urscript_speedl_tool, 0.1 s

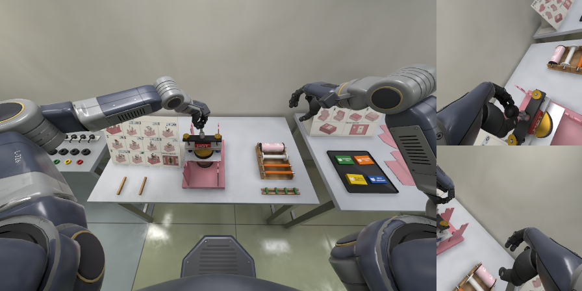R 270 316 393, -7 97 25, -25 -26 93, 43, tips 14 18 125, 24 75 125, 6 76 125, -10 40 66, -21 39 60. L -78 440 459, -3 100 1, -47 0 -88, 23, tips 16 -29 123, 23 -67 125, 5 -66 125, -10 -41 58, -21 -40 53. Base. Head 0 52. Camera 1509, 0 79 61, 100 0 0

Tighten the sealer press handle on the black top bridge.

speedl(in_tool([0.000, 0.000, 0.000, 0.00, 0.00, 0.00]), a=5) # right
rq_move(141) # right
set_thumb([0.000, 0.000, 0.000]) # right
set_index([0.000, 0.000, 0.000]) # right
set_middle([0.000, 0.000, 0.000]) # right
set_ring([0.000, 0.000, 0.000]) # right
set_little([0.000, 0.000, 0.000]) # right
speedl(in_tool([0.000, 0.000, 0.000, 0.07, 0.00, 1.48]), a=5) # left
rq_move(233) # left
set_thumb([0.000, 0.000, 0.000]) # left
set_index([0.000, 0.000, 0.000]) # left
set_middle([0.000, 0.000, 0.000]) # left
set_ring([0.000, 0.000, 0.000]) # left
set_little([-0.003, -0.010, -0.010]) # left
set_base([0.000, 0.000, 0.00])
set_head([0.00, 0.00])
